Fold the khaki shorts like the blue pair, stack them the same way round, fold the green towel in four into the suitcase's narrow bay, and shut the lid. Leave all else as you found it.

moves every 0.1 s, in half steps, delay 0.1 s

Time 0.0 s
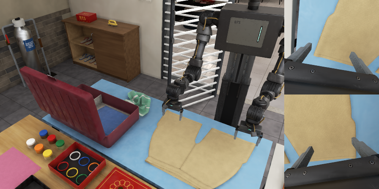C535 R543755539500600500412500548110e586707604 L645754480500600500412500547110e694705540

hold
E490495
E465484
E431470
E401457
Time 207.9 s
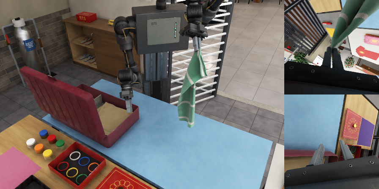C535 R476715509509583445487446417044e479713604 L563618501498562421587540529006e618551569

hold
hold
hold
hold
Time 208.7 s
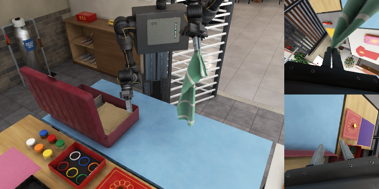C535 R476715509509583445487446417044e479713604 L563618501499562421587540529006e618551569

hold
hold
hold
hold
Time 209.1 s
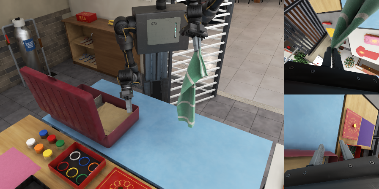C535 R476715509509583445487446417044e479713604 L563618501499562421587540529006e618551569

hold
hold
hold
hold
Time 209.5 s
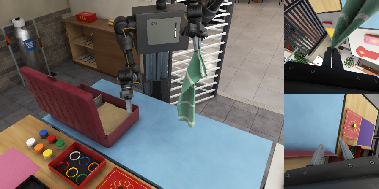C535 R476715509509583445487446417044e479713604 L563618501499562421587540529006e618551569

hold
hold
hold
hold
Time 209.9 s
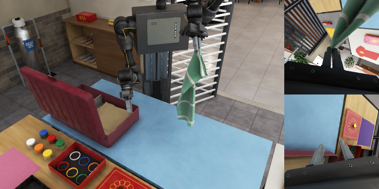C535 R476715509509583445487446417044e479713604 L563618501498562421587540529006e618551569

hold
L494518489502500498500
L488538474
L480560462507502497500
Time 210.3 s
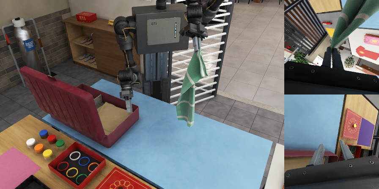C535 R476715510509583445487446417044e479713604 L563620499499562422587539530006e616554566

L478574458507502495500
L480580462507502493500
L484578471507502495500
L488578484509502495500e476542464
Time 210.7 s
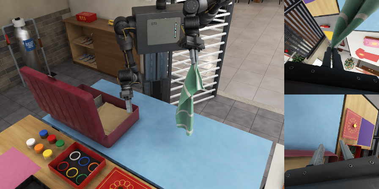C535 R476716509509583445487446417044e479713604 L558635491500566425589534530006e611563555

L493578493509502495500e477540468
L491578507509502495500e477538470
L485578520511504496500e476538472
L480578533513504496500e474534475
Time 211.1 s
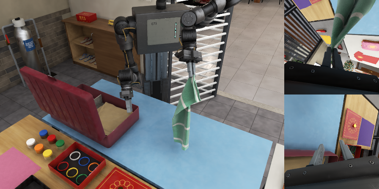C535 R476715509509583445487446417044e479713604 L556651491501571429590530531006e606571549

L479574543513504496500
L481566554512502498500
L484562562512500500500
L489558565512500500500
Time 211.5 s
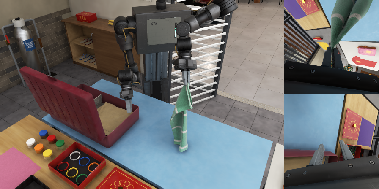C535 R475715509509583445487446417044e479713604 L552667502501577437591525532006e600578545

L491558569512500500500
L490558571514500500500
L492558572514500500500e467522491
L493558568514500500500e465524490
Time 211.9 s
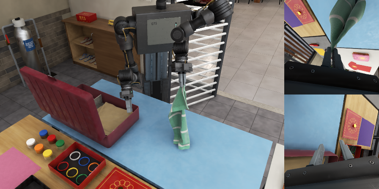C535 R476715509509583445487446417044e479713604 L551678514501582443591522534006e594583543

L493560568512500500500
L495558566512500500500
L495560566512500500500
L498560564512500500500
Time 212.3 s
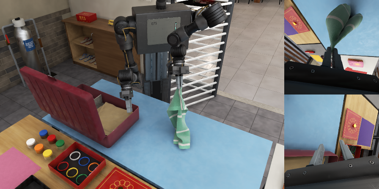C535 R476715509509583445487446417044e479713604 L549690528501587450591520535006e587590540

L498562564512500500500
L498562564512500500500
L495564566514500500500
L496562564514500500500
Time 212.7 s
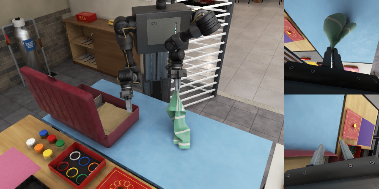C535 R476715509509583445487446417044e479713604 L549703541501591458591517537006e579601538

L498564562516500501500
L498564561516500501500e474560498
L498566561516500501500
L496566560516500499500
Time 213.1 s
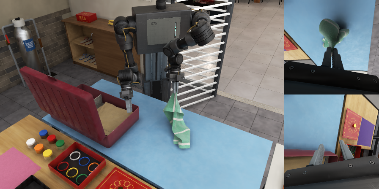C535 R476715509509583445487446417044e479713604 L548717555500595469591512539006e574614537

L496568560516500501500e504588499
L497566558516500501500e516596501
L501568559514500500500e513598506
L501566555512500500500e502580511
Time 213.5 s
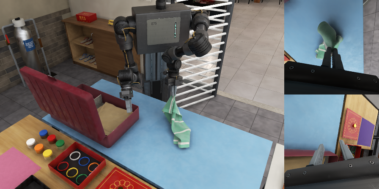C535 R475715509509583445487446417044e479713604 L547730566500598478591509540006e576632538

L499568555510500500500e499582516
L497568554510500500500e515594521
L498568552510500500500e524598524
L501562547510500502500
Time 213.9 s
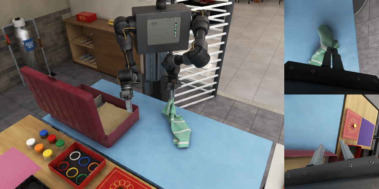C535 R475715509509583445487446417044e479713604 L547745578501599487591505540006e578651542

L501556541508500501500
L501542531
L498528522504500501500e512536516
L498514512e512524512
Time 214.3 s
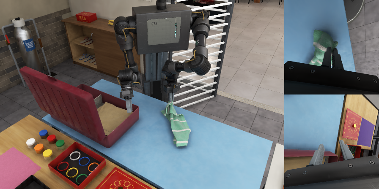C535 R476715509509583445487446417044e479713603 L547754585500600491591504540006e580661545

hold
L500500500500500500500
hold
hold
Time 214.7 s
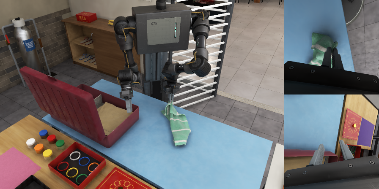C535 R476715509509583445487446417044e479713604 L547755585500600491591504540006e581663546

L500500500500500500507
L500498500
L500496498500500500520
hold
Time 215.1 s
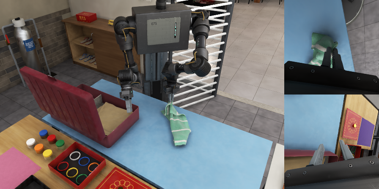C535 R476715509509583445487446417044e479713604 L547755585500600491591504540019e581662546

L498496500500498500513
hold
L498496500
hold
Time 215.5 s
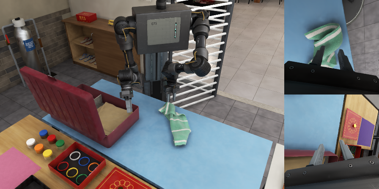C535 R476715509509583445487446417044e479713604 L547754585500600491591504541039e581662546

hold
hold
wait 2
L511494498500492500500
L524486492498484502500
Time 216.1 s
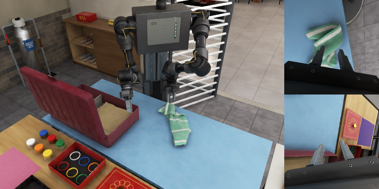C535 R476715509509583445487446417044e479713604 L547754585500600491591504542039e581661546

L537478486496476501500
L545474483495468503500
L548474481495464503500
L550474480493464503500
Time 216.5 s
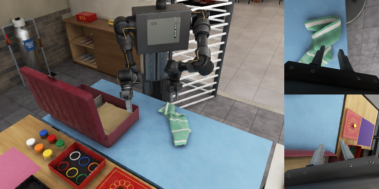C535 R476715509509583445487446417044e479713604 L555749582500599489581506558039e588658543

L550476480493466503500
L552478478493466503500e533466485
L552482478496464501500e533464487
L552482478495464503500e540468490
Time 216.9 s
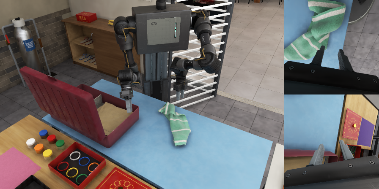C535 R476715509509583445487446417044e479713604 L565745578501599484564511576039e595652541

L552484478495464505500e563478496
L552486478494466509500e583482503
L553486474494468511500
L555488474494468511500
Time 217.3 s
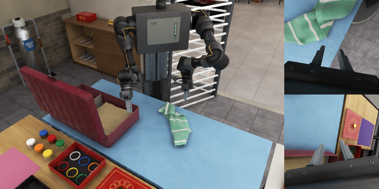C535 R475715509509583445487446417044e479713604 L575741573501598481543516589039e611647541

L555488474496466512500
L555488474496466512500e636496548
L555488472494466513500e646510572
L557492475494468511500e638512583
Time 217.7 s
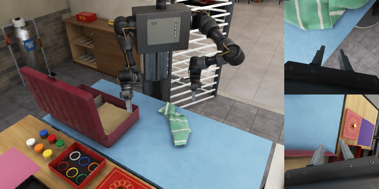C535 R475716509509583445487446417044e479713604 L586739568498598478519522596039e638646550

L554494476494470511500e616502582
L544494479496474510500e590494569
L531496483497480508500e562494553
L520496487497486506500
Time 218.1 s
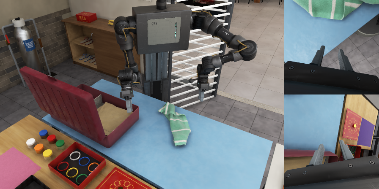C535 R476715510509583445487446417044e479713604 L597738563496597474497526597039e657646564

L511500494
hold
hold
hold
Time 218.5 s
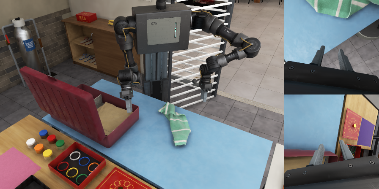C535 R476715509509583445487446417044e479713604 L599738562495596473493526596039e660646567

R511502518504494503500
R524504536505486507500
R539508557508478511500
R549512571512474514497
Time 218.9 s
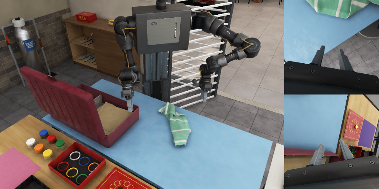C535 R479716514509585447494448415044e478714608 L599738562495596473493526596039e660646567

R553516575512472514500
R553522575512470514500
R555528574514468514500
R555530574514468516500
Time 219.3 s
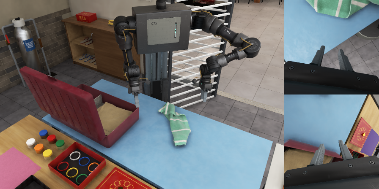C535 R489720529509590456516455412041e475714618 L599738562495596473493526596039e660646567

R553532573514470516500
R551536571514470514500
R551538571514470514500e497496532
R551540571514470514497
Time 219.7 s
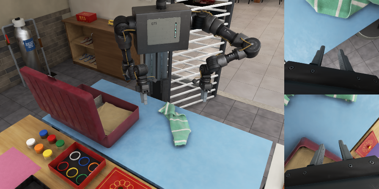C535 R500726544507594467540467414041e472713624 L599738562495596473493526596039e660646567

R552540569514470512500
R552542567516470511500
R552548567519470509500
R550554565519470507500
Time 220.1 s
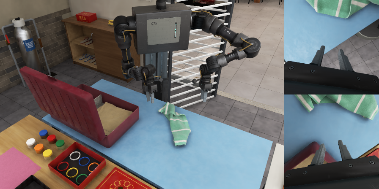C535 R512736560504598479562481423038e472712628 L599738562495596473493526596039e660646567

R552562565519470505500
R551566563519472505500
R548564556519474505500
R541558549517478505500
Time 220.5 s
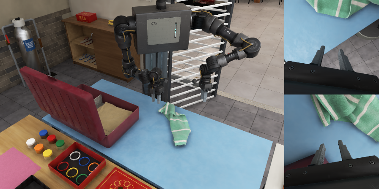C535 R521748571502600491575493434038e472712629 L599738562495596473493526596039e660646567

R531544535512482504500
R520532524508488503500
R510516512504494501500
hold
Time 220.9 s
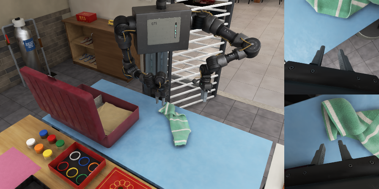C535 R527756578500600499582500443038e473712628 L599738562495596473493526596039e660646567

hold
hold
R500504498500508500500
R499510496500516500504
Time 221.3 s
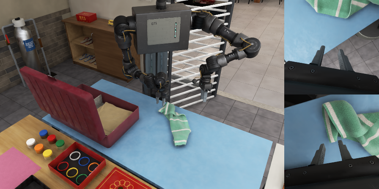C535 R527756578500600500582500443038e473712628 L599738562495596473493526596039e660646567

R499518494500524500500
R499526492502528500506
R499534494502532500500
R499538496500532500500
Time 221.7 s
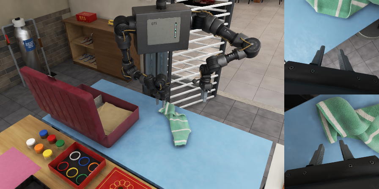C535 R527762577500600501569501427044e470713624 L599738562495596473493526596039e660646567

R498538498500522500500
R498538498500510500500
R500532500
R500524502
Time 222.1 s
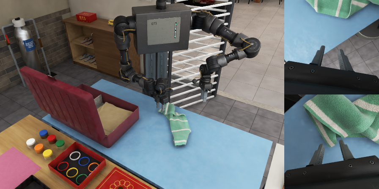C535 R527769576499600500561501420044e465714618 L599738562495596473493526596039e660646567

R500512500
hold
hold
hold
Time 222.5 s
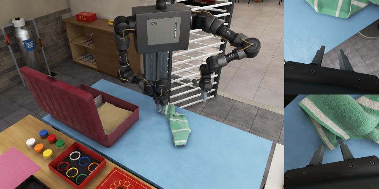C535 R527771576500600500561501420044e465714617 L599738562495596473493526596039e660646567

R502506500
R502512500498500498500
R502514500
R500512500
hold
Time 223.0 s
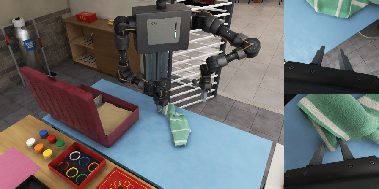C535 R527773576501600500561499420044e463714615 L599738562495596473493526596039e660646567

hold
R500500500
R500500500500500500495
hold
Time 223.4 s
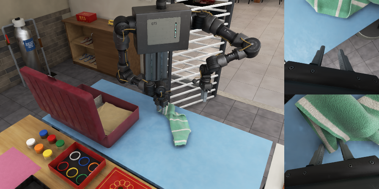C535 R527774576501600500561499421044e463714615 L599738562495596473493526596039e660646567

hold
hold
R500502500500500500496
hold
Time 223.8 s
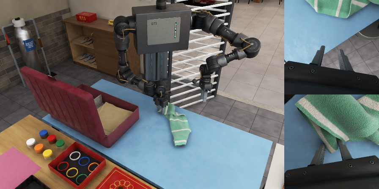C535 R527774576501600500561499421035e462714615 L599738562495596473493526596039e660646567

hold
R498500500
R498500500500500500495
hold
hold
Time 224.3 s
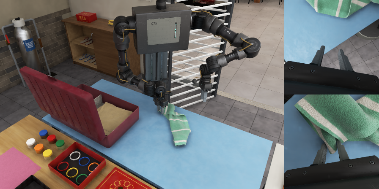C535 R527774576501600499561499421030e462714615 L599738562495596473493526596039e660646567

hold
R500500500500500502496
hold
hold
hold
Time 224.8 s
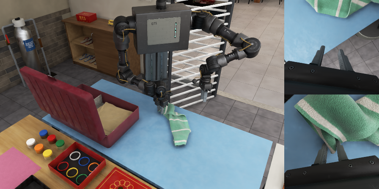C535 R527774576500600499561499420026e462714614 L599738562495596473493526596039e660646567

R500500502502500500495
hold
hold
hold
